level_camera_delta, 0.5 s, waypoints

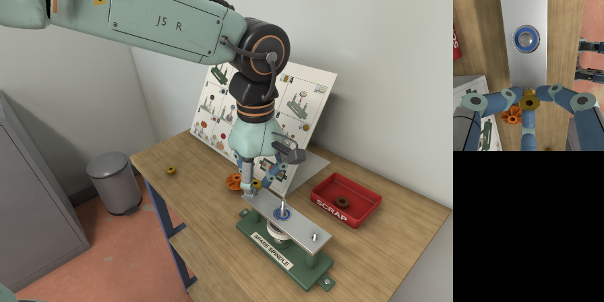R 27 359 376, -1 100 -1, -99 -1 -11, 21, tips 0 -16 146, 16 9 146, -18 10 147. Base. Camera 486, -5 59 80, 100 9 0

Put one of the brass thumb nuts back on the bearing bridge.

R499508500500500500485t500514493i484492491m518489490 B500500500
